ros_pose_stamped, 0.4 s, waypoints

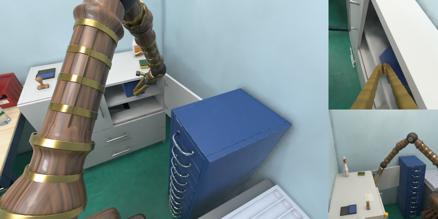R 483 889 129, -34 55 -76, 22 83 51, 0. Camera 274 -69 811, 31 68 -67, 91 -41 0
pose: {position: {x: 0.4826, y: 0.8887, z: 0.1287}, orientation: {x: -0.058, y: -0.937, z: -0.283, w: 0.199}}
gripper: {position: 0.0000}

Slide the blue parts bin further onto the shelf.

pose: {position: {x: 0.4829, y: 0.8777, z: 0.1334}, orientation: {x: -0.059, y: -0.936, z: -0.285, w: 0.198}}
